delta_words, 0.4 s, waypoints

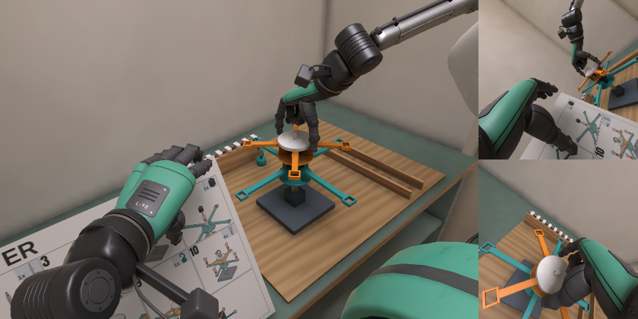R 89 351 569, -6 100 -5, -61 0 80, 58, tips 15 -3 124, 15 95 126, 6 44 68, -10 42 59, -22 40 53. L -100 298 334, 1 74 67, -38 62 -68, 96, tips 15 12 123, 21 -106 124, 4 -106 125, -13 -107 122, -28 -104 102. Base. Camera 565, -5 57 82, 100 9 0

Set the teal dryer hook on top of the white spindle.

R up 16 away 1t500500500i500501500m500499506r500499506l500499504 L right 0 B500500500
